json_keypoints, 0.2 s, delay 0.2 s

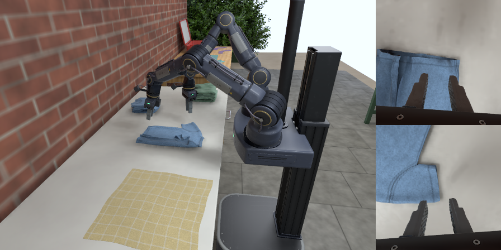R 434 -183 892, 1 5 -100, 48 -87 -4, 32. L 631 -63 900, 25 -7 -97, -2 -100 7, 30. Base. Camera 212 1088 1457, 16 -88 -46, -99 -17 -3
{"right": {"points": [433.0, -189.3, 1012.1, 421.1, -160.6, 893.3, 446.2, -206.1, 891.2]}, "left": {"points": [601.3, -54.0, 1015.8, 630.6, -87.8, 901.6, 631.8, -37.4, 898.2]}, "base": [0.0, 0.0, 0.000]}

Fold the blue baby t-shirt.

{"right": {"points": [432.8, -187.2, 1010.3, 421.2, -158.4, 891.5, 445.3, -204.5, 889.4]}, "left": {"points": [602.5, -58.5, 1013.7, 632.2, -91.8, 899.5, 633.5, -41.4, 896.3]}}
